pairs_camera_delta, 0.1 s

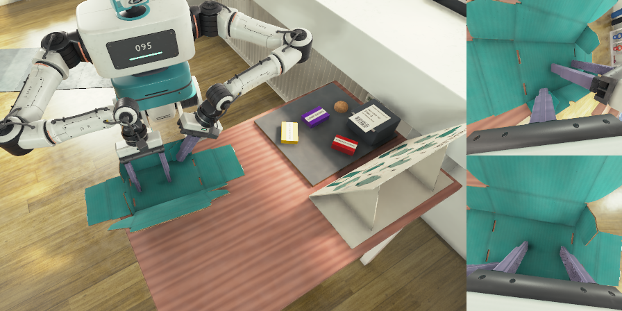R -252 84 1007, 12 78 62, -93 30 -20, 85. L -173 3 1048, -52 66 55, -78 -10 -62, 0. Base. Camera 1608, -3 -60 -80

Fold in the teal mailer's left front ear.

R: position x=-1 y=+5 z=+8 rotation rx=+0.5 ry=-0.3 rz=+0.1 grip=+1 | L: position x=+15 y=+5 z=-8 rotation rx=-0.5 ry=+0.1 rz=+0.0 | base forward=+0 left=+0 turn_left=+0.0
